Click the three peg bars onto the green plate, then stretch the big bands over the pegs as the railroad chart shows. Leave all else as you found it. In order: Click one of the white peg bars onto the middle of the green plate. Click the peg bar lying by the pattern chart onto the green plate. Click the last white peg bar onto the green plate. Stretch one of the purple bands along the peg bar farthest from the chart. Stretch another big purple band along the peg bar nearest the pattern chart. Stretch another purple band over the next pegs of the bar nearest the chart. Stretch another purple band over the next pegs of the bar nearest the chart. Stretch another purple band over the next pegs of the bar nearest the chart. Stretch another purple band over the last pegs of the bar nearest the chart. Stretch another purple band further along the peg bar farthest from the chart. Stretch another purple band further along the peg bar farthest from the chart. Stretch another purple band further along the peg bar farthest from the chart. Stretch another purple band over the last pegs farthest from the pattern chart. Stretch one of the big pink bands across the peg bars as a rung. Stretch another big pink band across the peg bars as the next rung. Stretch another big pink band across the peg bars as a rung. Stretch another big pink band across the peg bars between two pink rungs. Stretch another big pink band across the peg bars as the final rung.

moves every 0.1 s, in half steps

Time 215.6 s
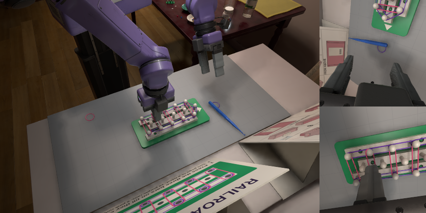C553 R496635344500600500591500542000e442517344 L544619377524584451464555576070e570538469

R500532500
R500534500
R500532500
R500528500
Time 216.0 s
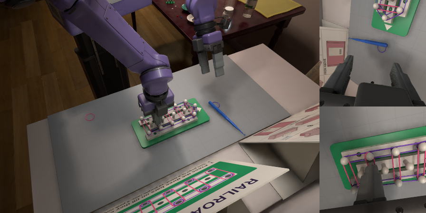C553 R496641344500600500591500542000e444520344 L544619377524584451464555576070e570538469

R498524499
hold
R500508500
R500496500e493498496
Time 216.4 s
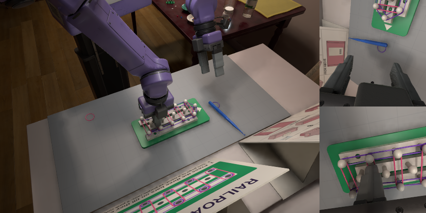C553 R496643344500600500591500542000e445521344 L544619377524584451464555576070e570538469

R500482500e486488496
R498464499e480478499
R498448499e475466502
R500436500e468460504
